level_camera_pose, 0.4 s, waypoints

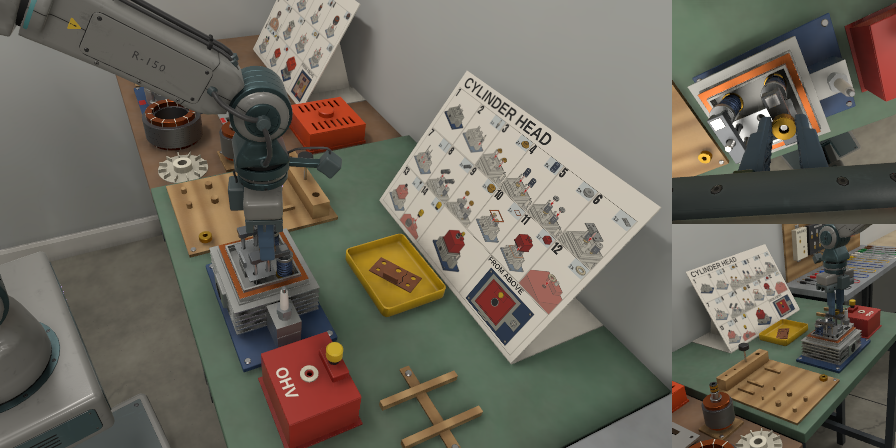R -73 512 534, 1 100 0, 10 0 -99, 21. Base. Camera 1454, 3 66 75, 100 -5 0
R482628384501600500510500401021 B500500500

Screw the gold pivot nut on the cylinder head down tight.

R482628384501600500431501427009
